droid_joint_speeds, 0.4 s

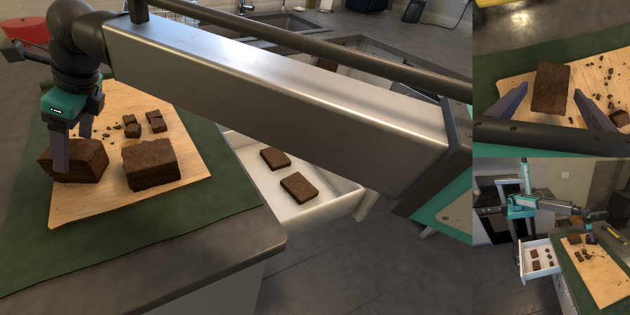R joints -39 96 359 12 -75 -29, 769 654 246, 16 38 -91, 92 -38 0, 100. Torso joints 636. Camera 265 495 601, 66 -30 -68, -40 -92 2

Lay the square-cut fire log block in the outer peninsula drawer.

[-0.01, -0.06, 0.015, 0.00, 0.06, -0.01, 0.24, 0.000]
